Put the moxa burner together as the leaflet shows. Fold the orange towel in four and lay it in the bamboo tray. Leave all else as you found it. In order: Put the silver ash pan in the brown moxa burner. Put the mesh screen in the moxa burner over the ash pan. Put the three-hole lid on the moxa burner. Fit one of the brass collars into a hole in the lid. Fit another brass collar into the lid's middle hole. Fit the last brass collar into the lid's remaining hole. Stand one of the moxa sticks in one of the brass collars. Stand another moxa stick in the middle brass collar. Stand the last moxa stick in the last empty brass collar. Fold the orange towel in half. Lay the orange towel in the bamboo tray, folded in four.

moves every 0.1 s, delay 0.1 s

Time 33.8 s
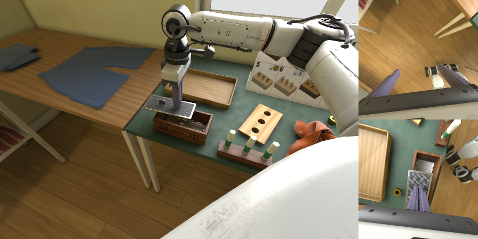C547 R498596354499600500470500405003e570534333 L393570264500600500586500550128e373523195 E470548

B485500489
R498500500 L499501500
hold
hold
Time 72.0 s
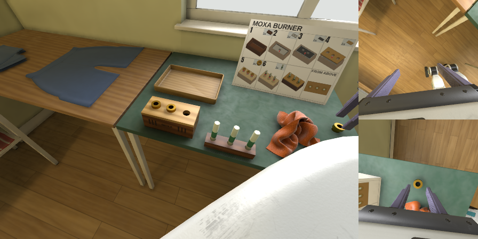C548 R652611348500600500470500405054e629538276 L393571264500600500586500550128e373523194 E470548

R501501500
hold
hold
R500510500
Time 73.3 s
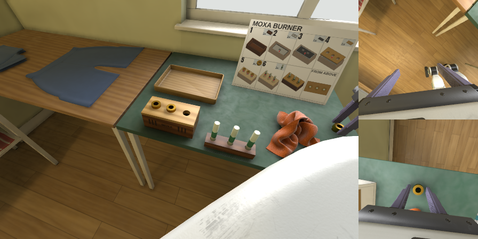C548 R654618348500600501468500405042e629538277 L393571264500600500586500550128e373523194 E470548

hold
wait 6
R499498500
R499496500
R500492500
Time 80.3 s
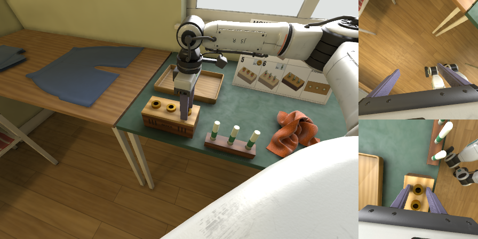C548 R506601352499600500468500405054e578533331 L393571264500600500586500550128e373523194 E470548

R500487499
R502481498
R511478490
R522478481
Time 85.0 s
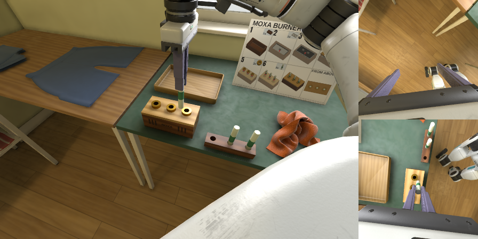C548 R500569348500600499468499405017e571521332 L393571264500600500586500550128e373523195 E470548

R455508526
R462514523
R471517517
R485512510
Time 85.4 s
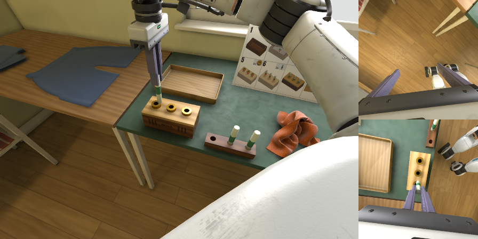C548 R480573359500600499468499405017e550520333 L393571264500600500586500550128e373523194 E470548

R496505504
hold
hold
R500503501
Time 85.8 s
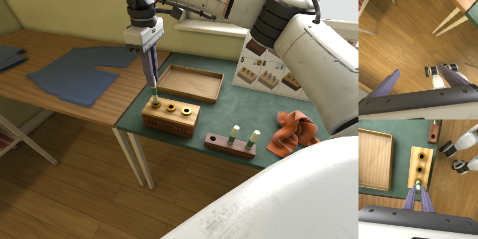C548 R477575361500600500468500405017e546522333 L393571264500600500586500550128e373523194 E470548

R499506502
R499506501
R500505500
R500506500
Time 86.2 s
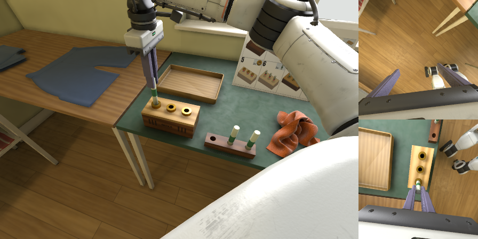C548 R477577361500600500468500405017e546522333 L393571264500600500586500550128e373523194 E470548

R500509500
R500515500
R501519500
R501520500
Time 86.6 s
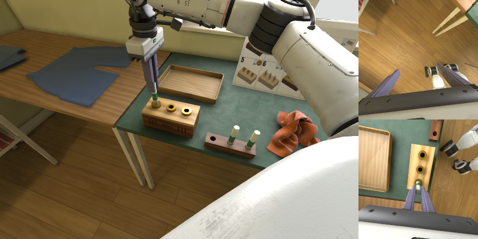C548 R477583361500600500469500405017e546524334 L393571264500600500586500550128e373523194 E470548

R500519500
R499514500
R500509500
hold
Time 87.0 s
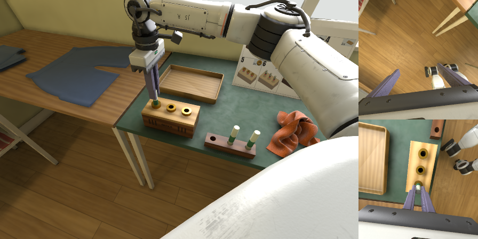C548 R477590361500600500468500405017e547528334 L393571264500600500586500550128e373523194 E470548

hold
hold
R500501500500500499521
hold
hold
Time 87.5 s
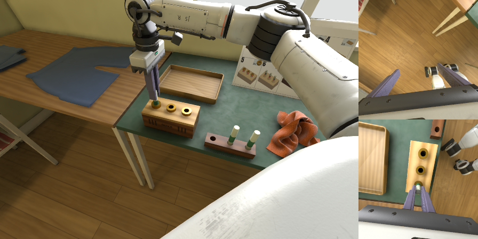C548 R477590361500600500468500405017e547528334 L393571264500600500586500550128e373523194 E470548

hold
hold
hold
hold
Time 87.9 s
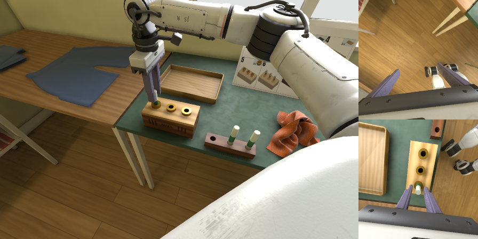C548 R477590361501600500468500405038e547528334 L393571264500600500586500550128e373523194 E470548

hold
R500499500
R500497500
R500487500
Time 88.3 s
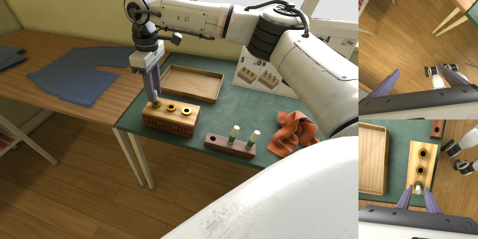C548 R477590361501600500468500405038e547528334 L393571264500600500586500550128e373523194 E470548

R500472500
R510469494
R528478485
R542490479
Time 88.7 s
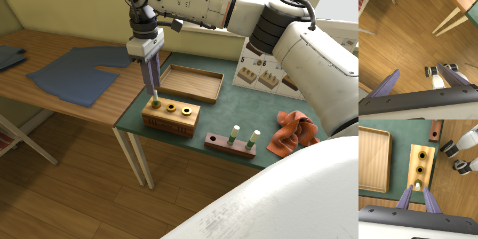C548 R478582361500600500469500405038e548524334 L393571264500600500586500550128e373523194 E470548

R547498477
R547503476
R546505475
R546507475499500500500
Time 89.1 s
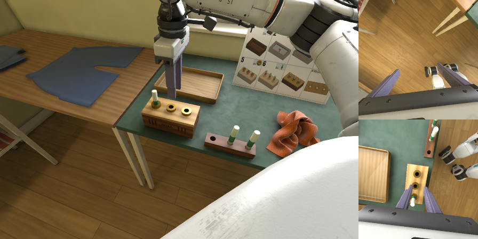C548 R495578352500600501468501405038e570525332 L393571264500600500586500550128e373523194 E470548

R546507475e546504483
R546508476e546503479
R546509476
R546510476
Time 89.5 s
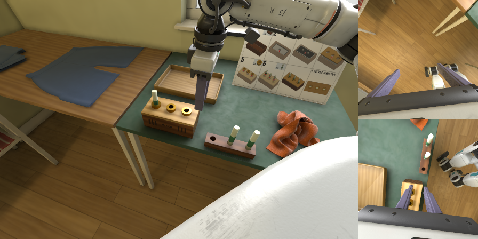C548 R518581340499600501468501405038e591527325 L393571264500600500586500550128e373523194 E470548

R545512476
R541514478
R534515482
R522512488
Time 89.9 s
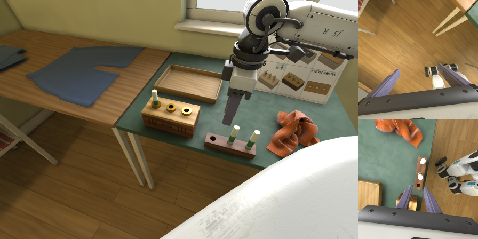C548 R535585331499600501469501405038e610531311 L393571264500600500586500550128e373523194 E470548

R510505495
R502501499
hold
hold
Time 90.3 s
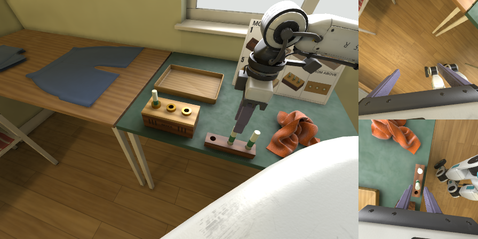C548 R544589327500600501469500405038e615533305 L393571264500600500586500550128e373523194 E470548

R500509501
R500518501
R500521501
R499519501
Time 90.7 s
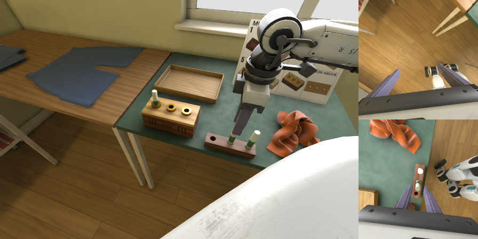C548 R543593327500600500469500405038e615533305 L393571264500600500586500550128e373523194 E470548

R500511501
R500503501
hold
hold
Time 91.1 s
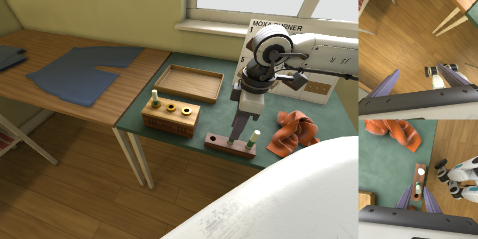C548 R543598328500600500469500405038e615534305 L393571264500600500586500550128e373523194 E470548

R500500500500500500475
hold
hold
hold
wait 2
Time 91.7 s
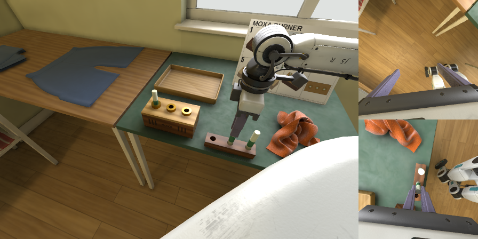C548 R543598328500600500469500405017e615534305 L393571264500600500586500550128e373523194 E470548

R500500500500500500494
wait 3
R500499500
R500497500
R500486500
R500469500
R491462505
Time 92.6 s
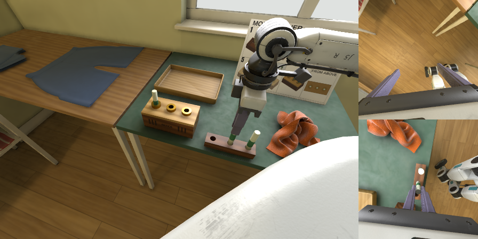C548 R543594328500600500469500405017e615534305 L393571264500600500586500550128e373523194 E470548

R476465513
R465471520e465486534
R460476522
R459478523
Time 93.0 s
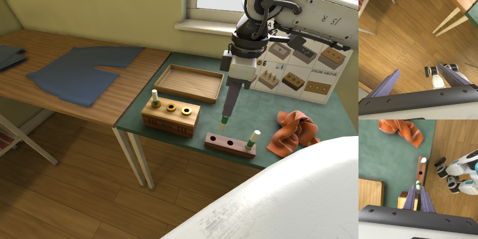C548 R532579334500600500469500405017e605529315 L393571264500600500586500550128e373523194 E470548

R459480523
R458483524
R457488524
R456495525
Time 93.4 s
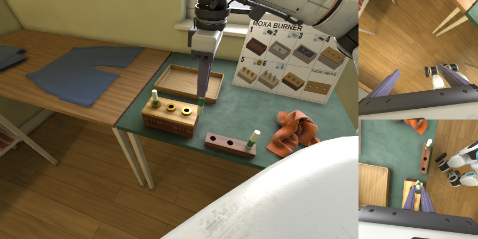C548 R514571344501600499468500405017e586524327 L393571264500600500586500550128e373523195 E470548

R456502525e456493512
R460509523
R468515519
R480515512
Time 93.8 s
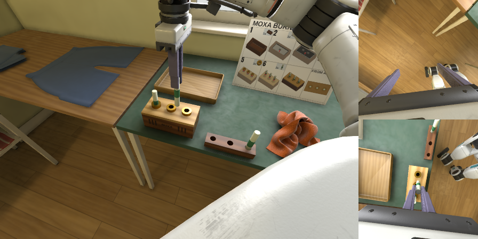C548 R495572354501600499469500405017e567521333 L393571264500600500586500550128e373523195 E470548

R493508506
R499502501
hold
hold
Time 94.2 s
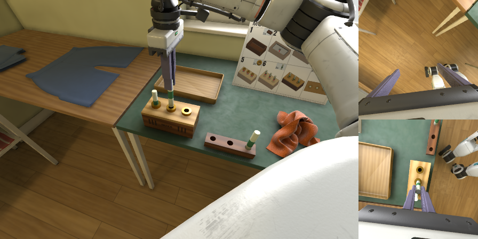C548 R492575356500600500469500405017e562523333 L393571264500600500586500550128e373523194 E470548

R500503501
R500505501
R500506501
R500505501
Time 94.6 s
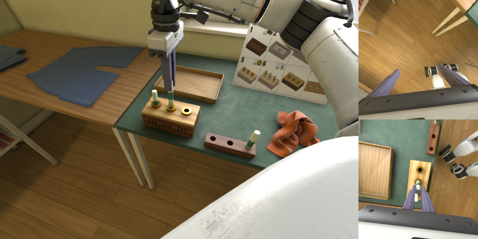C548 R492577356500600500469500405017e562523333 L393571264500600500586500550128e373523194 E470548

R500506500
R500509500
R500514500
R500519500
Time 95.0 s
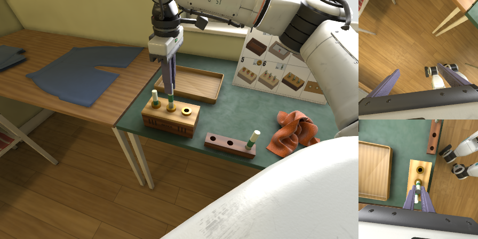C548 R492580357500600500469500405017e562524334 L393571264500600500586500550128e373523194 E470548

R500521500
R500519500
R500513500
R500508500
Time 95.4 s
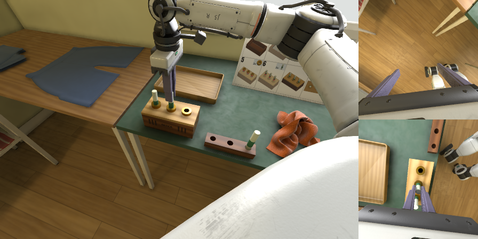C548 R492589357500600500469500405017e563528334 L393571264500600500586500550128e373523194 E470548

R500504500
hold
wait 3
R500501500500500500521
hold
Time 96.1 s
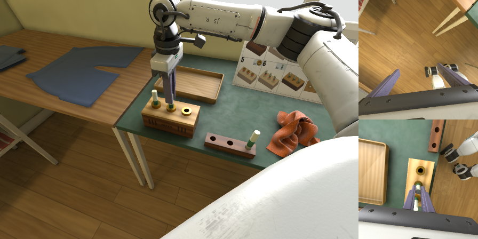C548 R492590357500600500469500405017e563529334 L393571264500600500586500550128e373523194 E470548

hold
hold
hold
hold
